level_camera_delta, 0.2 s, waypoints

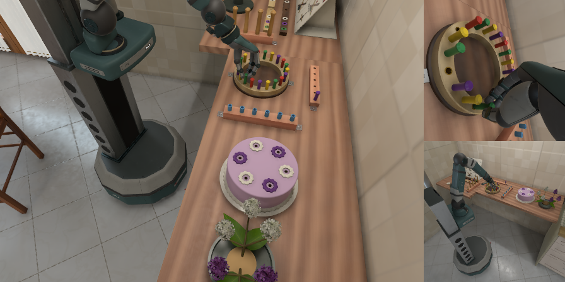R 119 597 740, 5 92 -39, 97 6 25, 5, tips 14 35 124, 21 55 125, 4 56 125. Base. Camera 1537, 0 80 60, 100 0 0

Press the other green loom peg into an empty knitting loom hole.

R501503500499499500495t503519493i499487494m500495498 B500500500
